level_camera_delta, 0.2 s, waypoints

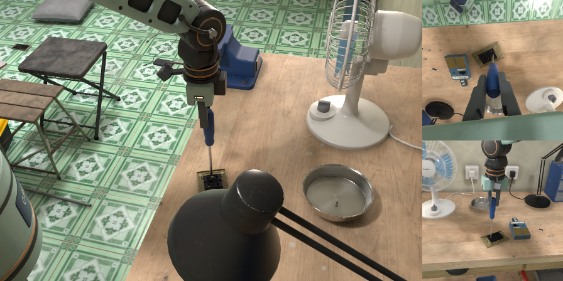R -43 590 667, 0 100 0, 13 0 99, 19. Camera 775, -4 69 72, 100 5 0

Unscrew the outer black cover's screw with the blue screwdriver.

R502500502499580500481
